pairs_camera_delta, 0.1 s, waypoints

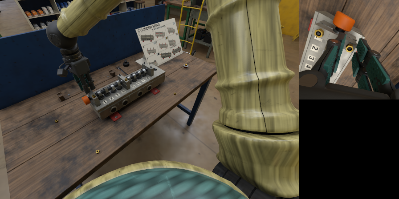R -295 -61 597, -1 68 73, -81 -44 40, 24. Base. Camera 571, 0 -68 -73

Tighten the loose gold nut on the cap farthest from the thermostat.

position x=-1 y=+0 z=+0 rotation rx=+0.0 ry=-28.1 rz=-30.2 | base forward=+0 left=+0 turn_left=+0.0
